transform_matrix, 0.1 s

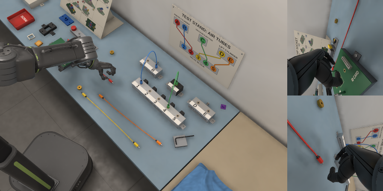R 478 -271 54, -25 -50 -83, 90 -45 0, 14, tips 14 21 91, 14 58 92, 5 37 62, -8 34 55, -18 33 50. L 500 32 54, 20 52 -83, -93 36 0, 14, tips 14 -21 90, 14 -58 92, 5 -37 62, -9 -34 55, -18 -33 50. Base. Camera -162 -813 1235, 45 24 -86, 46 -89 -1
right matrix: 0.368 0.895 -0.252 0.478 0.742 -0.446 -0.501 -0.271 -0.561 -0.002 -0.828 0.054; gripper: 0.014; thumb: 0.014 0.021 0.091; index: 0.014 0.058 0.092; middle: 0.005 0.037 0.062; ring: -0.008 0.034 0.055; little: -0.018 0.033 0.050
left matrix: -0.302 -0.931 0.203 0.500 -0.771 0.364 0.522 0.032 -0.560 0.001 -0.829 0.054; gripper: 0.014; thumb: 0.014 -0.021 0.090; index: 0.014 -0.058 0.092; middle: 0.005 -0.037 0.062; ring: -0.009 -0.034 0.055; little: -0.018 -0.033 0.050
base: 0.000 0.000 0.000

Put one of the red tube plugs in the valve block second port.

right matrix: 0.335 0.914 -0.230 0.481 0.757 -0.406 -0.511 -0.268 -0.561 -0.003 -0.828 0.038; middle: 0.005 0.037 0.063; little: -0.018 0.032 0.051
left matrix: -0.302 -0.931 0.204 0.500 -0.771 0.364 0.522 0.032 -0.561 0.001 -0.828 0.053; thumb: 0.014 -0.020 0.090
